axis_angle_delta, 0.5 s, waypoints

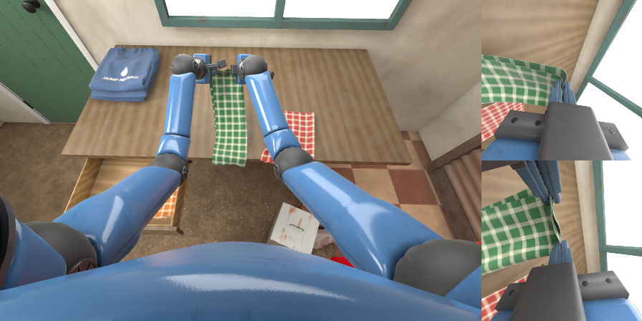R 803 43 1029, 74 26 -63, 65 1 76, 3. L 801 140 1027, 74 -25 -62, 65 1 76, 6. Base. Camera 95 3 1595, 47 2 -88, 4 -100 0

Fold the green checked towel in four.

right position: -2.1 -0.2 -0.1; rotation: -0.04 0.92 -0.39 2.3; gripper: 0.0
left position: -1.9 -0.2 0.0; rotation: -0.04 0.92 -0.39 2.3; gripper: 0.2
